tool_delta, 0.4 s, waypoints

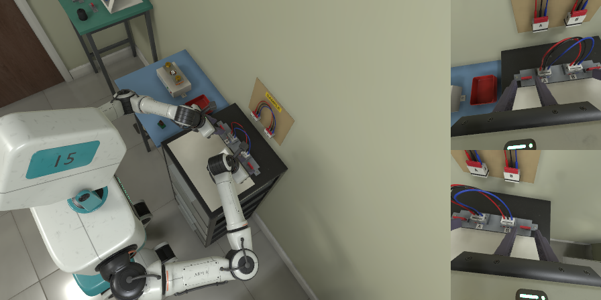R 175 1067 435, 47 82 33, 57 0 -82, 49. L 57 1070 610, 47 82 33, 57 0 -82, 49. Base. Camera 1128, 8 90 42, 100 -8 0

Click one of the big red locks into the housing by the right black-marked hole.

R495498536500500501500 L495502534499500500500 B500500500
